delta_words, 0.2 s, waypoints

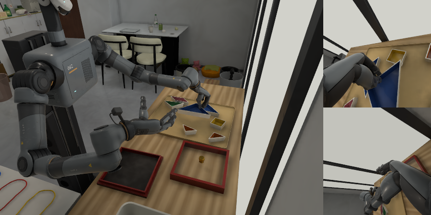R -20 393 625, 28 -17 94, 90 39 -20, 96, tips 17 -13 122, 29 106 123, 6 107 125, -18 107 121. L 218 663 1043, -12 99 -5, -91 -13 -39, 0, tips 17 -40 122, 24 -54 124, 6 -53 123, -13 -40 60. Base. Camera 766, -1 54 84, 100 2 0

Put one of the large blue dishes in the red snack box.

R right 0t500500500 L up 9 tipaway 0t506465480i498519491m500517490r500499497 B500500500
